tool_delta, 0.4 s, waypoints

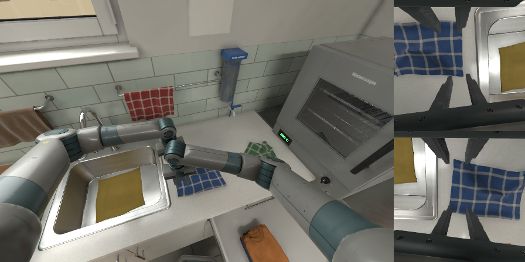R -67 693 331, 3 100 2, 98 -3 22, 37. L -118 695 451, 2 100 1, -93 2 -35, 37. Base. Head 3 45. Camera 1669, 0 71 71, 100 0 0

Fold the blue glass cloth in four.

R493480504499498500500 L502499504501501516500 B500500500
